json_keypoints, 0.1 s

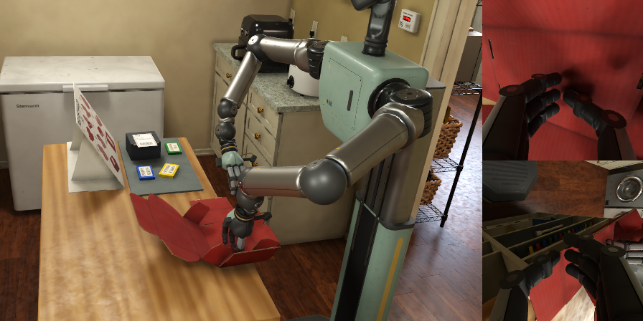R 335 -234 904, -2 73 -68, -1 68 73, 4, tips 0 -12 145, 23 10 147, 0 10 147, -23 10 146. L 428 21 882, 1 -37 -93, -1 93 -37, 2, tips 0 10 143, 23 -10 147, 0 -10 146, -23 -10 146. Base. Camera 893 1242 1821, -32 -84 -45, -95 31 9
{"right": {"points": [337.4, -321.8, 986.0, 334.8, -242.3, 895.3, 334.4, -225.7, 913.2], "thumb": [0.0, -12.2, 145.1], "index": [23.0, 10.3, 146.5], "middle": [0.0, 9.9, 146.6], "ring": [-23.0, 10.1, 146.4]}, "left": {"points": [426.3, 66.0, 993.2, 427.8, 31.8, 877.7, 428.0, 11.0, 886.0], "thumb": [0.0, 9.8, 143.3], "index": [23.0, -10.5, 146.5], "middle": [0.0, -10.3, 146.4], "ring": [-23.0, -10.2, 146.2]}, "base": [0.0, 0.0, 0.000]}

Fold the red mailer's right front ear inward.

{"right": {"points": [300.0, -310.9, 969.0, 297.3, -229.8, 879.7, 297.0, -213.3, 898.2], "thumb": [0.0, -11.9, 145.0], "index": [23.0, 10.4, 147.1], "middle": [0.0, 10.7, 146.4], "ring": [-23.0, 10.6, 147.0]}, "left": {"points": [425.2, 67.7, 980.9, 426.1, 46.1, 860.4, 426.6, 1.2, 878.1], "thumb": [0.0, 36.6, 151.0], "index": [23.0, -10.7, 146.8], "middle": [0.0, -10.1, 146.0], "ring": [-23.0, -10.1, 146.8]}, "base": [0.0, 0.1, 0.000]}
